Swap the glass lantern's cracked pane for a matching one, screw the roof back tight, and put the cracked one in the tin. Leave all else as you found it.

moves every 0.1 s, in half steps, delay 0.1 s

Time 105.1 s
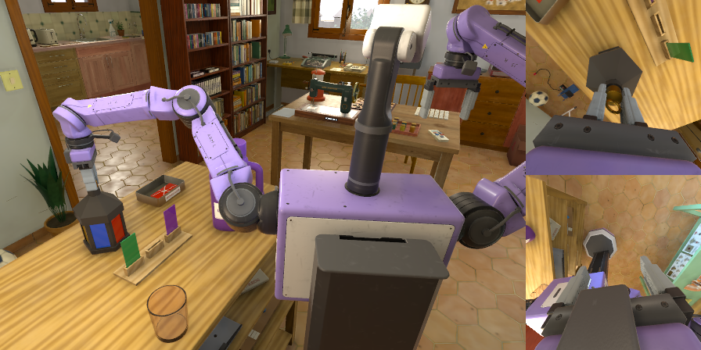C528 R622566460499600500600501494094e668552403 L376622459500600500521500402027e459559451

L498500499500644500500
L498500499500644500500e495490488
L498500499500644500500
L498500499500644500500e496490486
L498500501500644500500
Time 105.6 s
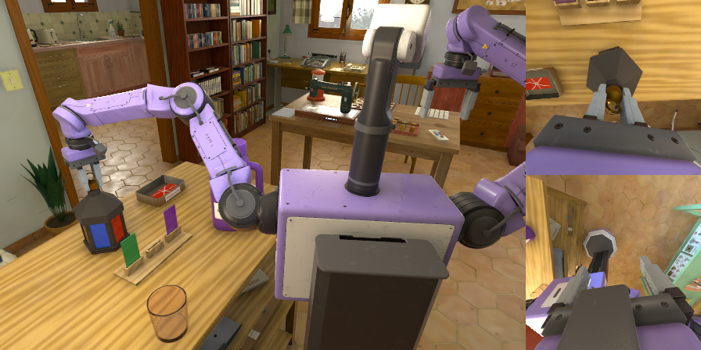C528 R622566460499600500600501494094e668552403 L376622459500600500426500433027e458556449

L498500501500644500500
L499500502500644500500e493486481
L499500502500644500500
L499500502500644500500e495486482
L499500502500644500500
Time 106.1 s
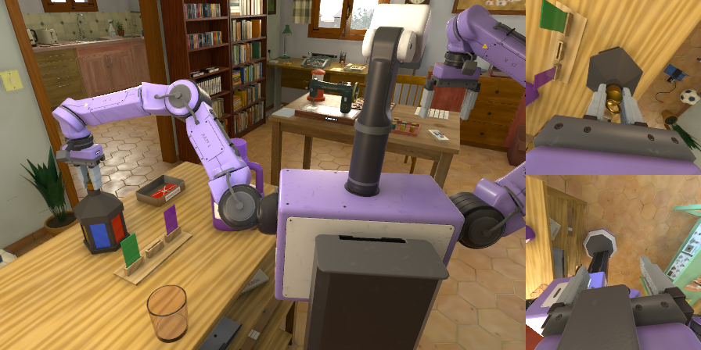C528 R622566460499600500600501494094e668552403 L376623459500600500405500530027e457553445

L500500500500644500500e492486477
L500500500500644500500
L500500500500644500500
L500500500500644500500e488486468
L500500500500640500500
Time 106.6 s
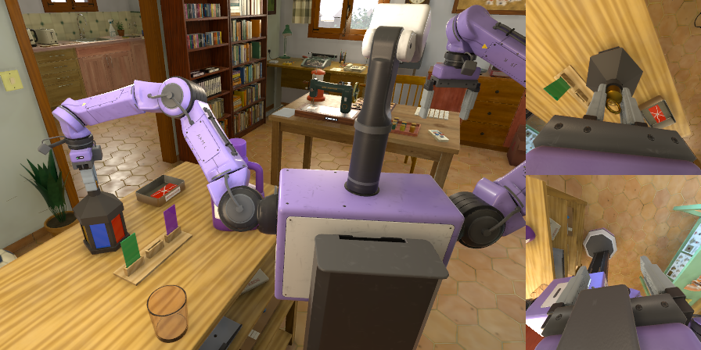C528 R622566460499600500600501494094e668552403 L376623459500600500478500597027e455550439

L500500500500624500500
L500500500500600500500
L500500500500562500500e494494486
L500500500500530500500
hold
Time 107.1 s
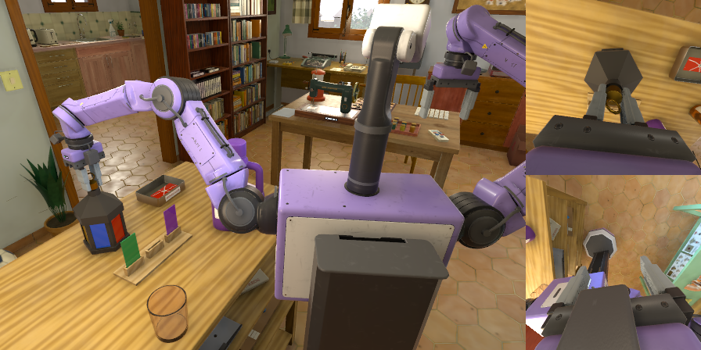C528 R622566460499600500600501494094e668552403 L376623459500600500550500587027e453548433

hold
hold
L500500500500500500510
hold
hold
hold
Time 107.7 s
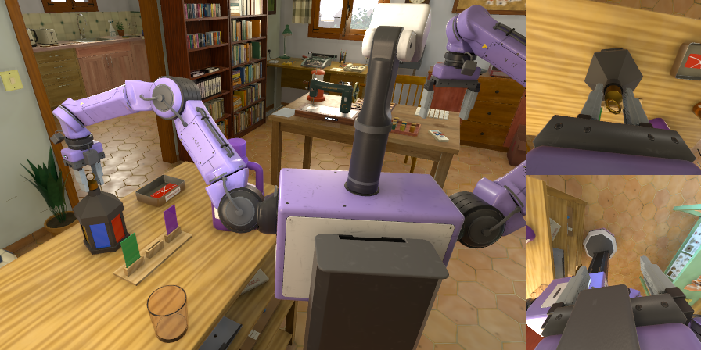C528 R622566460499600500600501494094e668552403 L375623459500600500552500586037e453548433

L502500501500496500500
L502500501500474500500
L500500500500446500500
L500500500500410500500e510510525
L500500500500382500500
L501500498500364500500
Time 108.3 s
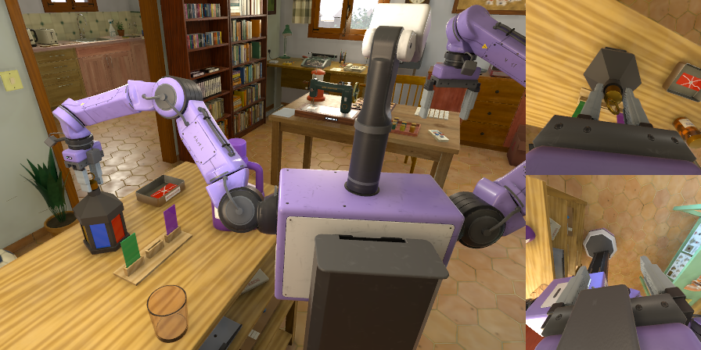C528 R622566460499600500600501494094e668552403 L376623459500600500520500598037e453548435

L500500500500358500500e513516535
L501500498500356500500
L500500500500356500500e511518534
L500500500500356500500
L500500500500356500500e507518527
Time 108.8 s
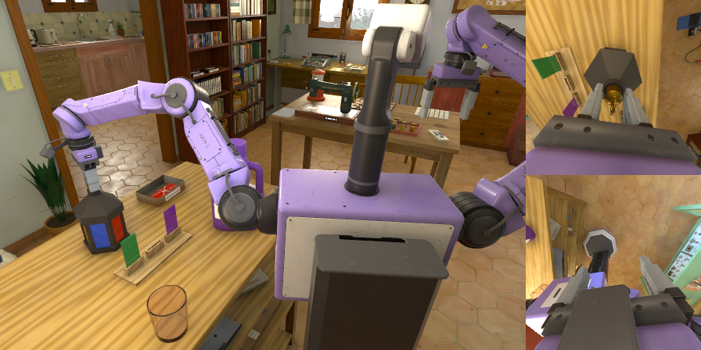C528 R622566460499600500600501494094e668552403 L376623459500600500427500568037e456551442

L500500500500358500500
L500500500501356498500e504518524
L500500500501356498500
L500500500501356498500
L500500500500356500500e503516518
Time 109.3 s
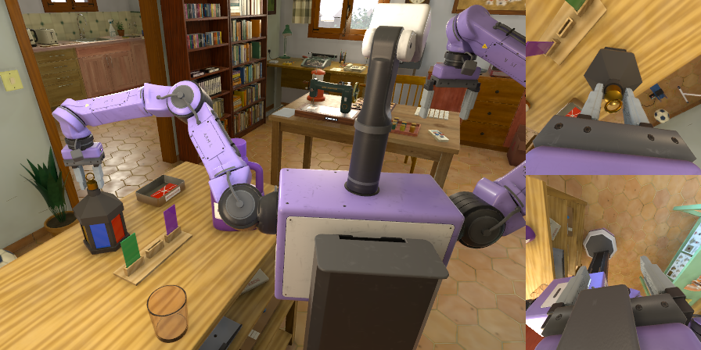C528 R622566460499600500600501494094e668552403 L376623459500600500404500471037e458555447

L500500500500356500500
L501500498498356499500
L500498500500356500500e502514515
L500500500500356500500
L500500500500356500500
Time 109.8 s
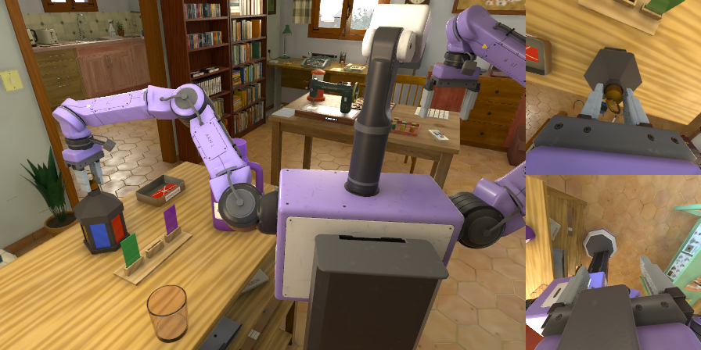C528 R622566460499600500600501494094e668552403 L376623459500600500477500403037e458557450

L501500498500356500500e501512513
L500500500500356500500
L500500500500356500500
L500500500500356500500e500510508
L498498499500356500500
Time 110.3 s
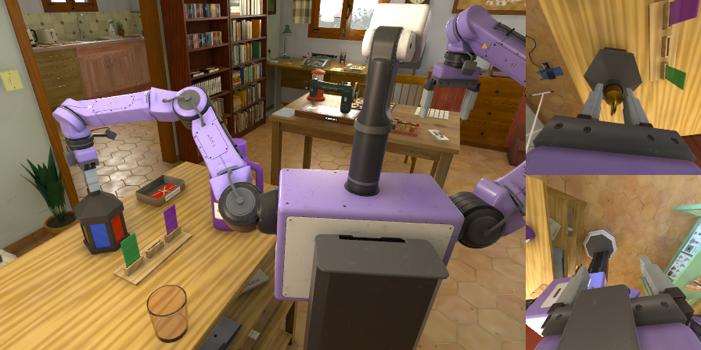C528 R622566460499600500600501494094e668552403 L376623459500600500572500431037e459560452

L498498499500356500500e502510509
L500500500500358500500
L500500500500360500500e502510509
L500500500500378500500
L500500500500400500500
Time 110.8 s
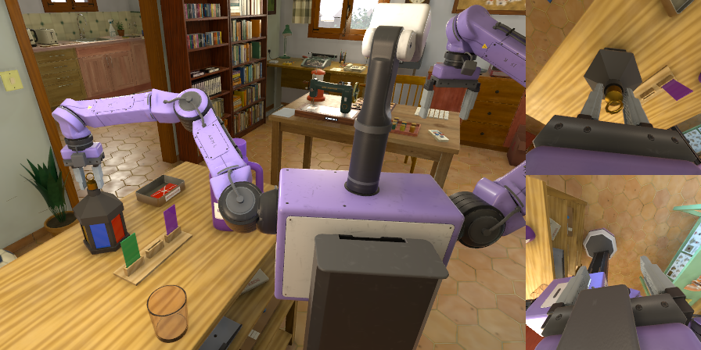C528 R622566460499600500600501494094e668552403 L375623459500600500596500526037e459561454

L500500500500438500500
hold
hold
L500500500500498500462
hold
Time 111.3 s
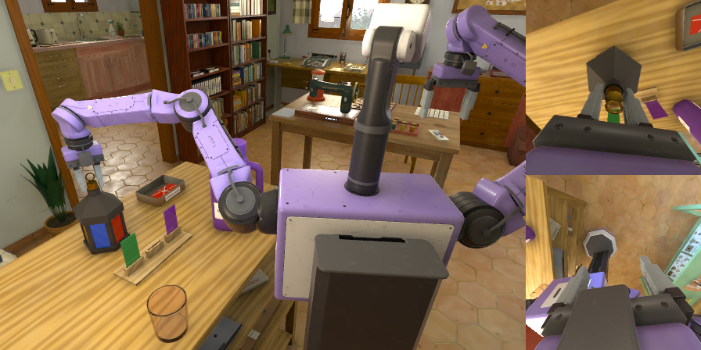C528 R622566460499600500600501494094e668552403 L375623459500600500581500559037e459562454

L501500498
hold
L501500498500504500500
L501500498500526500500
L501500498500554500500e500500500
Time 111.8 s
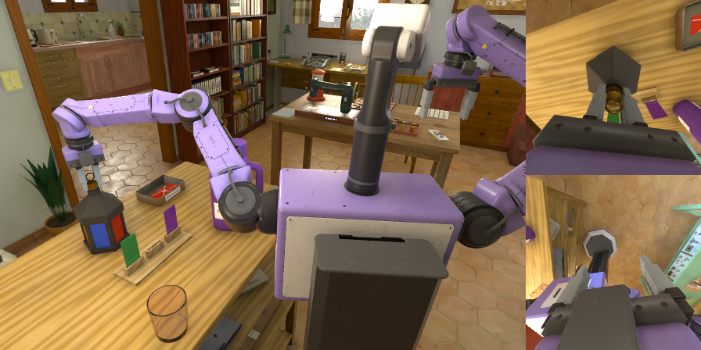C528 R622566460499600500600501494094e668552403 L376623460500600500581500558028e459562454

L501500498500592500500
L501500498500618500500e501498498
L499500498500636500500
L499500498500642500500e499496496
L499500498500644500500
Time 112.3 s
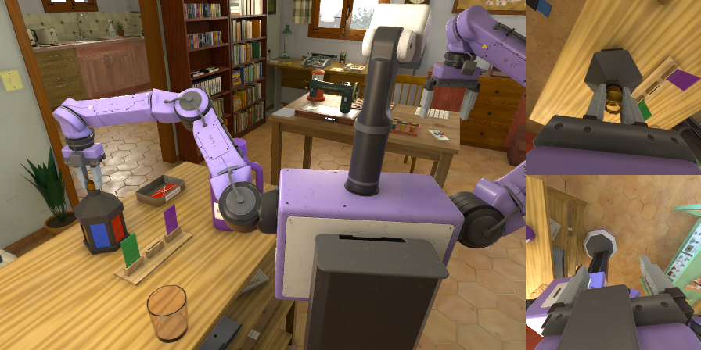C528 R622566460499600500600501494094e668552403 L376623460500600500599500489028e459561453

L499500498500644500500e499494496
L498500499500644500500
L498500499500644500500e498492493
L496500499500644500500
L496500499500644500500e496492491
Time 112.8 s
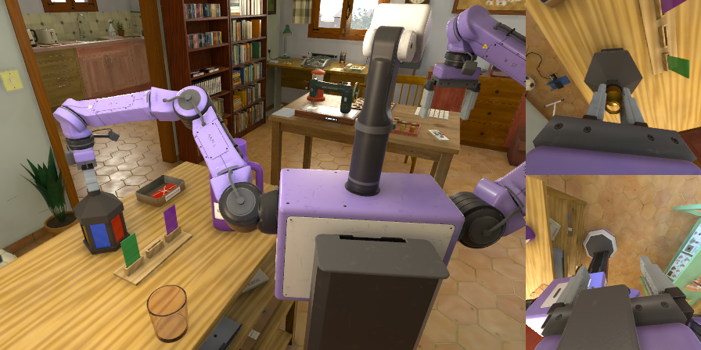C528 R622566460499600500600501494094e668552403 L376623459500600500541500409028e459559452

L496500499500644500500
L496500499500644500500e496492491
L496500501500644500500
L498500501500644500500e495490488
L498500501500644500500
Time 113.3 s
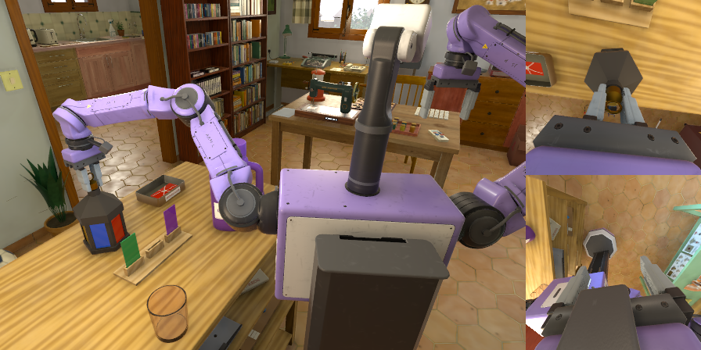C528 R622566460499600500600501494094e668552403 L376623459500600500442500419028e458557450

L498500501500644500500e496488486
L499500502500644500500
L499500502500644500500
L499500504500644500500e493486479
L499500502500644500500
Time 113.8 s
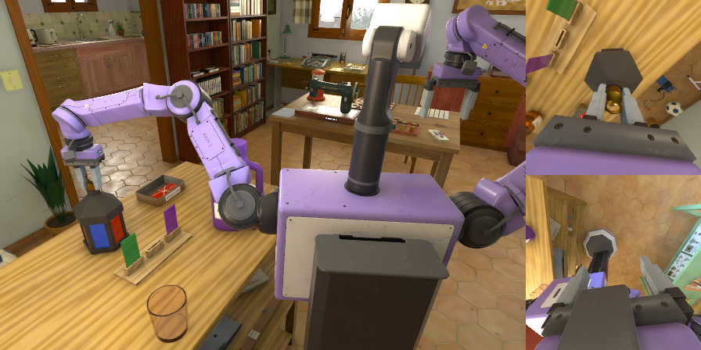C528 R622566460499600500600501494094e668552403 L375623459500600500400500509028e457554446

L501500502500644500500e493488479
L501500502500644500500
L501500502500646500500e492486475
L501500502500644500500
L501500502500644500500
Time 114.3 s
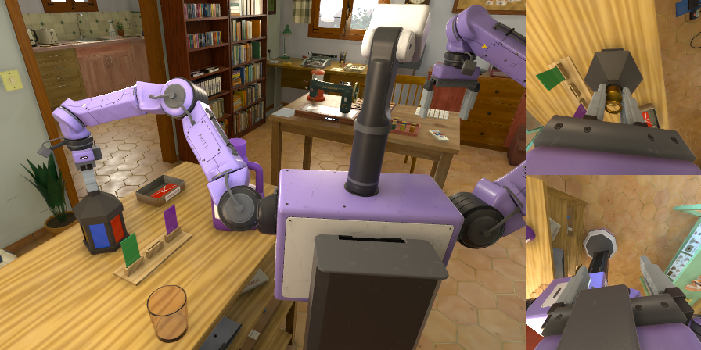C528 R622566460499600500600501494094e668552403 L375623459500600500458500591028e456551441

L503500503500640500500e488484468
L503500503500624500500
L504500501501600498500
L504500501501562498500
hold
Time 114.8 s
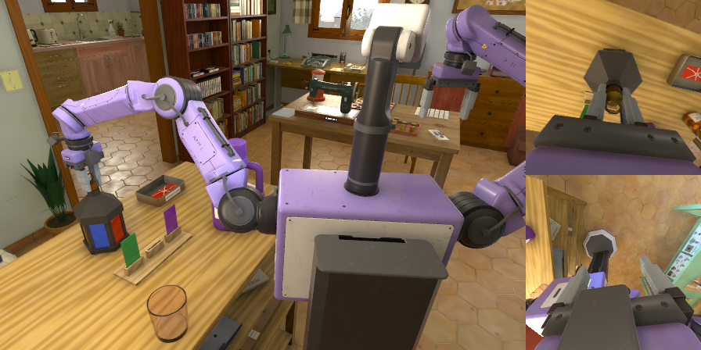C528 R622566460499600500600501494094e668552403 L375623459500600500545500590028e453548435

L502500501500510500500
hold
hold
hold
L502500501501500498510
hold
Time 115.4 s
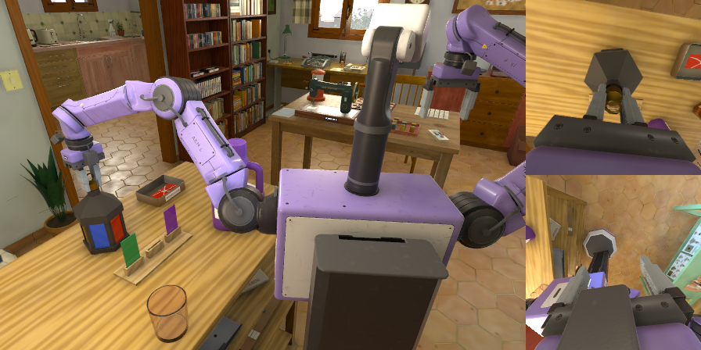C528 R622566460499600500600501494094e668552403 L375623459500600500552500585028e453548433

hold
hold
L500498500500484500500e507502512
L500498500499456502500
L500500500499422502500
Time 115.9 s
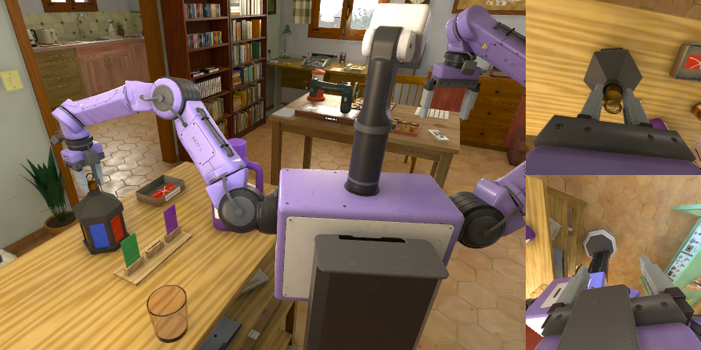C528 R622566460499600500600501494094e668552403 L375623459500600500548500587038e453548433

L500500500500390500500
L500500500500370500500e512516532
L500500500500360500500
L501500498498358499500
L500500500501356498500e508518529
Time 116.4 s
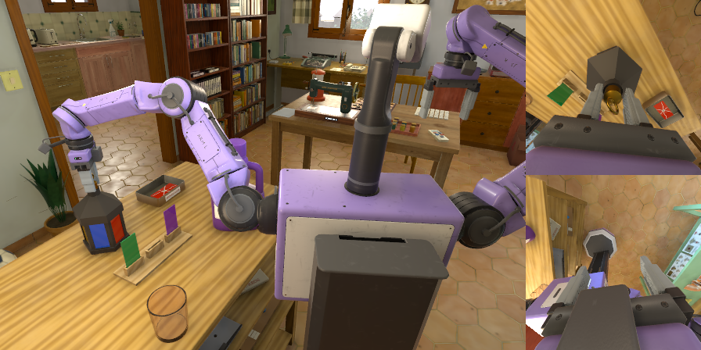C528 R622566460499600500600501494094e668552403 L375623459499600500468500595038e455550440

L500500500501356498500
L500500500500356500500
L500500500500356500500e508516525
L500500500500356500500
L500500500500356500500
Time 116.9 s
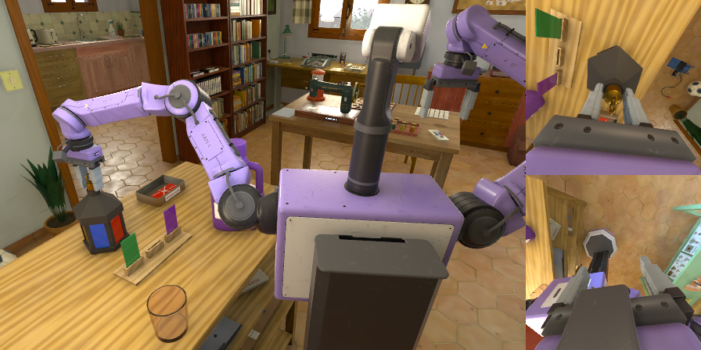C528 R622566460499600500600501494094e668552403 L375623459500600500402500520038e457554445

L500500500500356500500e503516519
L501500498501356498500
L501500498501356498500e503516518
L500500500501356498500
L500500500500356500500
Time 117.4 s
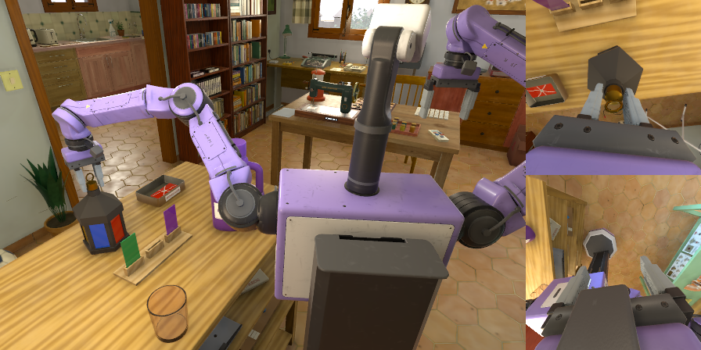C528 R622566460499600500600501494094e668552403 L376623459500600500433500426038e458557449

L500500500500356500500e503514513
L500498500500356500500
L500498500500356500500
L500498500500358500500e501510511
L501500498500358500500
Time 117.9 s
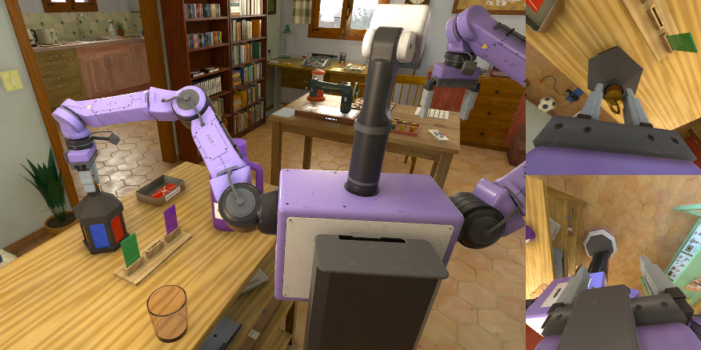C528 R622566460499600500600501494094e668552403 L375623459500600500531500405038e459559451

L501500498500356500500e501512513
L500500500500356500500
L500500500500356500500e500510508
L500500500500356500500
L500500500500356500500e498510508
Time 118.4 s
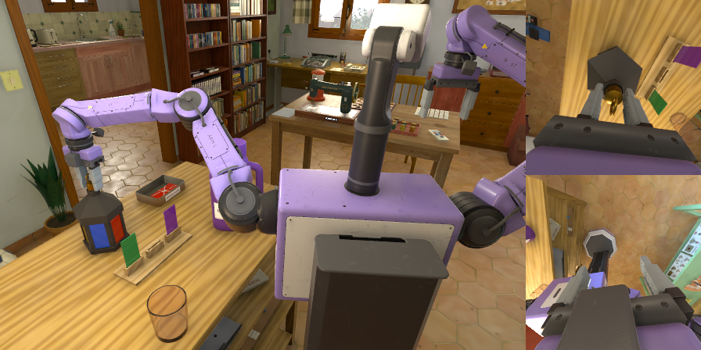C528 R622566460499600500600501494094e668552403 L375623459500600500598500478038e459561453

L500500500500366500500
L500500500500382500500
L500500500500414500500
L500500500500450500500
hold
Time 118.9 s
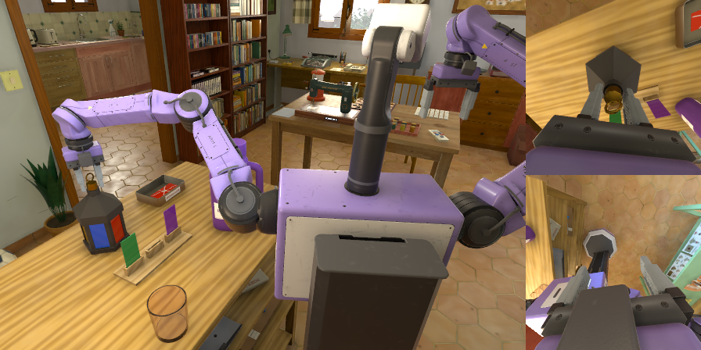C528 R622566460499600500600501494094e668552403 L375623459500600500581500559038e459562454

hold
L500500500500500500497
L500500500500500500496
Le501506504
L500500500500500500497
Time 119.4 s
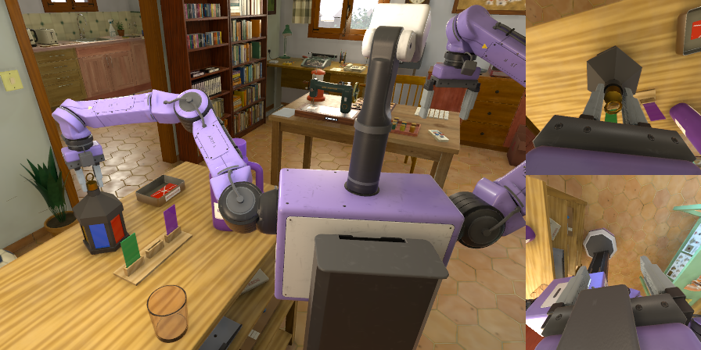C528 R622566460499600500600501494094e668552403 L375623459500600500578500563034e459562454

hold
L500498500500502500497
hold
L500498500500500500497
hold
hold
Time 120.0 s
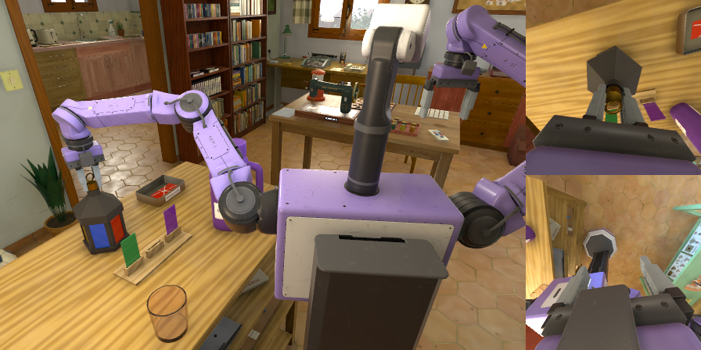C528 R622566460499600500600501494094e668552403 L375623459500600500578500563028e459563454

L500498500500512500496
L500498500500532500508
L500498500500564500500
L500498500502594501500e501496498
L500498500502616501500
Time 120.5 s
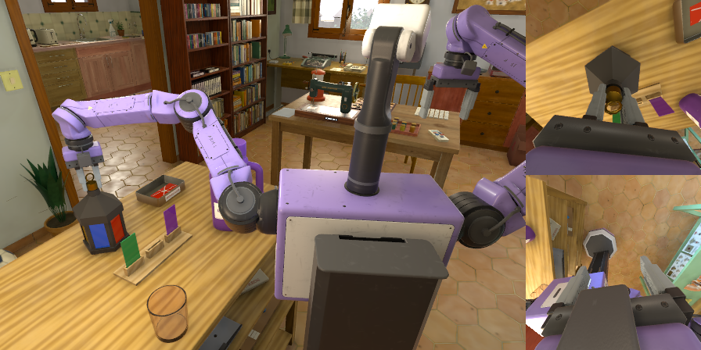C528 R622566460499600500600501494094e668552403 L375623459500600500590500544028e459562454

L498498499500628500500
L498498499500632500500e497494495
L498500499500632500500
L498500499500632500500e499496496
L498500499500632500500
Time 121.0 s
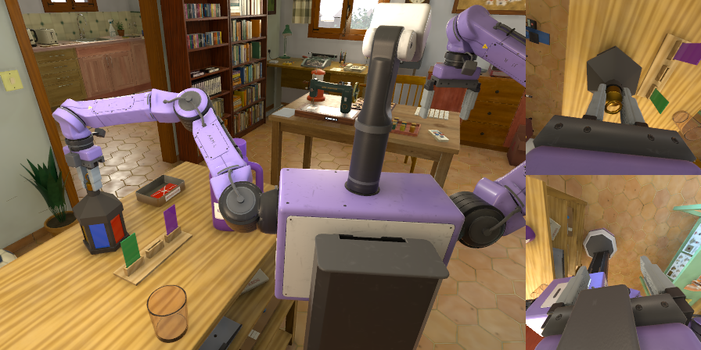C528 R622566460499600500600501494094e668552403 L376623459500600500590500456028e459561453

L498500499500622500500e500494494
L498500499500600500500
L498500499500570500500
L498500499500538500500
hold
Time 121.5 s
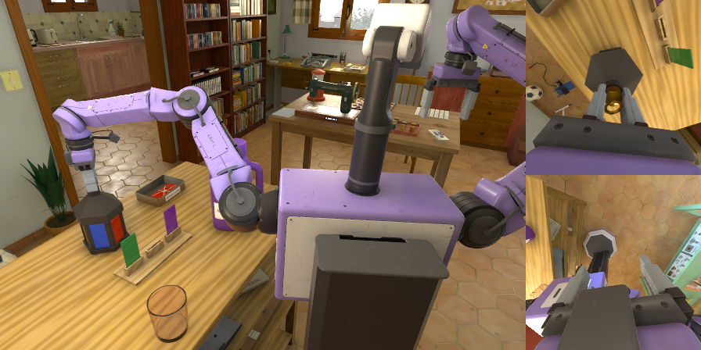C528 R622566460499600500600501494094e668552403 L376623459500600500536500407028e459560452

hold
hold
L498500499500532500500e498502499
L498500499500566500500
L498500501500604500500e497496495
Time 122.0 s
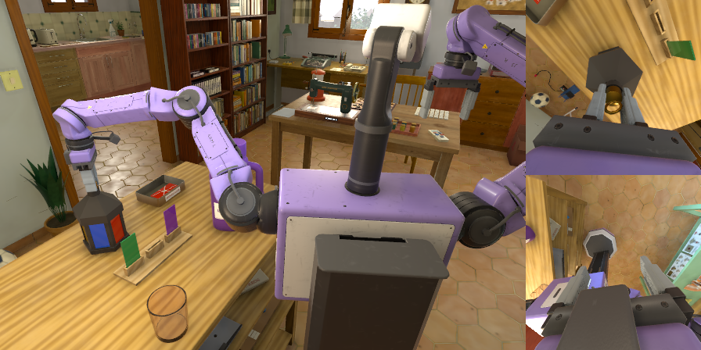C528 R622566460499600500600501494094e668552403 L376623459500600500524500403028e459559452

L498500501500626500500
L498500501500638500500e494490490
L498500501500644500500
L498500501500644500500e496488486
L499500502500644500500
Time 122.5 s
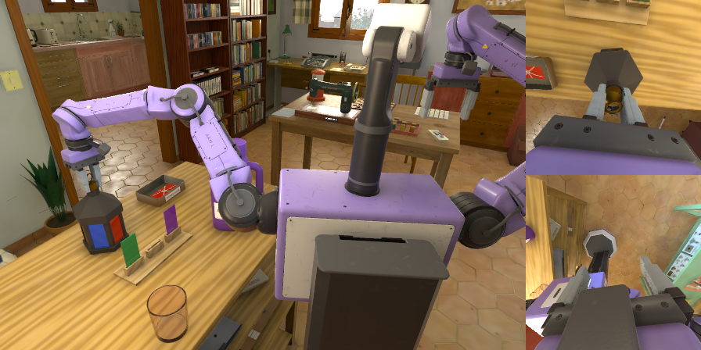C528 R622566460499600500600501494094e668552403 L375623459500600500437500422028e458558450

L499500504500644500500e496488486
L501500504501644498500
L501500504501644498500e494488484
L501500504501642498500
L501500504500630500500
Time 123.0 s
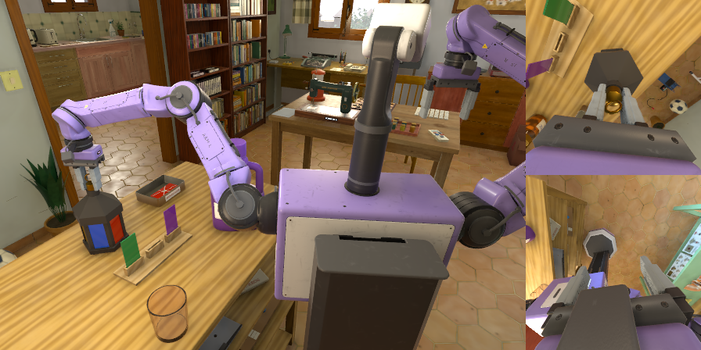C528 R622566460499600500600501494094e668552403 L375623459500600500401500515028e457555447

L503500505500612500500e497488482
L501498502502576501500
hold
hold
L498498499500504500500
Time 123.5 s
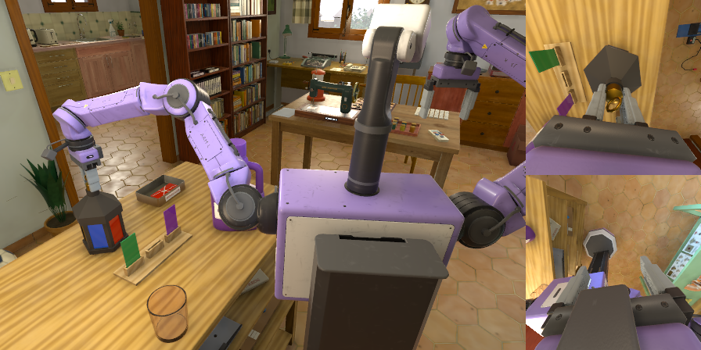C528 R622566460499600500600501494094e668552403 L376623459500600500428500569028e456553443

L500498500
hold
L500498500500500500490
hold
L500500500500502500500
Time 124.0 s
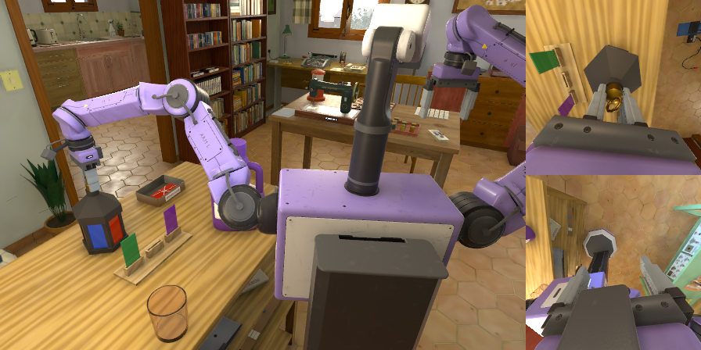C528 R622566460499600500600501494094e668552403 L376623459500600500428500570027e456552443

L500500500500506500500
L500500500500514500500
L500502500500524500500
L500504500500528500500
L500504500500524500500
L500504500500518500500
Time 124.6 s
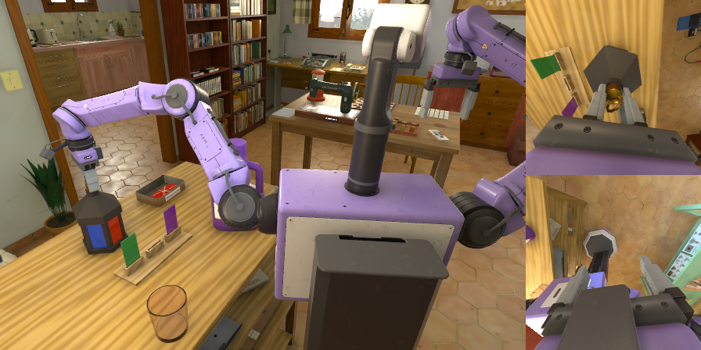C528 R622566460499600500600501494094e668552403 L375623459500600500435500576027e456552443

hold
L498504499
hold
hold
L498506499e500506506
L498508499
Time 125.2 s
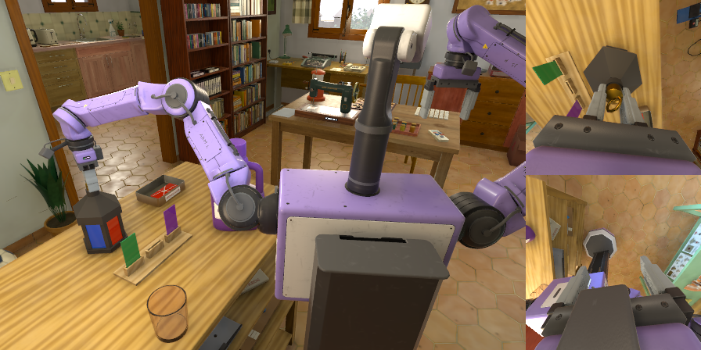C528 R622566460499600500600501494094e668552403 L376623459500600500441500581027e456552442

L498510499500508500500
L500510500500514500500
L500510500500522500500
L498510499500522500500
L498510499501518498500
